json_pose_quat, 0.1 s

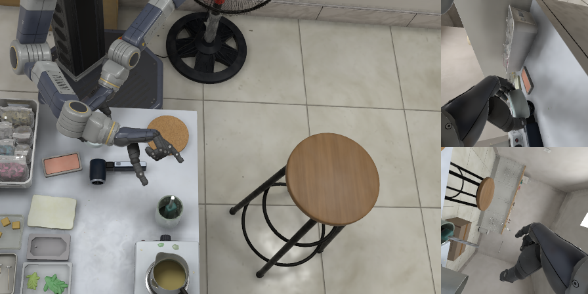R 607 -329 290, 94 -15 -31, 19 98 10, 59, tips 15 -4 124, 15 97 125, 6 43 74, -10 40 66, -22 39 60. L 356 -325 78, 64 -38 -67, 42 90 -11, 62, tips 15 -10 125, 20 -87 125, 4 -87 125, -12 -81 122, -28 -83 109. Camera 873 -707 1560, -15 38 -91, 72 68 16
{"right": {"position": [0.607, -0.329, 0.290], "rotation": [0.586, 0.110, 0.803, -0.015], "gripper": 0.059, "thumb": [0.015, -0.004, 0.124], "index": [0.015, 0.097, 0.125], "middle": [0.006, 0.043, 0.074], "ring": [-0.010, 0.040, 0.066], "little": [-0.022, 0.039, 0.060]}, "left": {"position": [0.356, -0.325, 0.078], "rotation": [0.382, 0.176, 0.897, -0.138], "gripper": 0.062, "thumb": [0.015, -0.010, 0.125], "index": [0.020, -0.087, 0.125], "middle": [0.004, -0.087, 0.125], "ring": [-0.012, -0.081, 0.122], "little": [-0.028, -0.083, 0.109]}}

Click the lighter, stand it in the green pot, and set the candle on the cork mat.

{"right": {"thumb": [0.016, -0.004, 0.124], "little": [-0.021, 0.039, 0.060]}, "left": {"position": [0.366, -0.314, 0.084], "rotation": [0.336, 0.119, 0.925, -0.133], "gripper": 0.048, "thumb": [0.016, -0.032, 0.122], "index": [0.020, -0.073, 0.125], "middle": [0.004, -0.077, 0.124]}}
